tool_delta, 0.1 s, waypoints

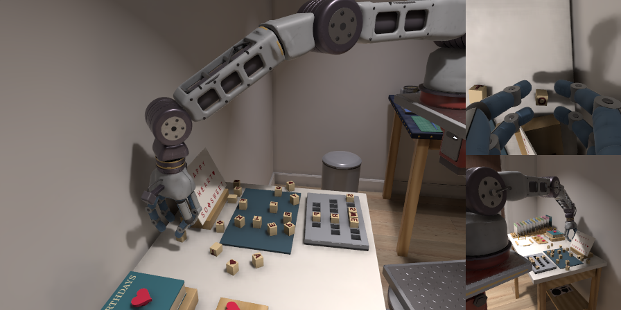R -157 431 616, -9 99 9, -91 -12 39, 26, tips 19 -21 147, 18 21 147, -18 21 146, -18 -21 146. Base. Camera 491, -2 40 92, 100 6 0

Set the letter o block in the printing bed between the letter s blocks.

R499501502499500500500t500501500i500501500m500500500r500500500 B500500500
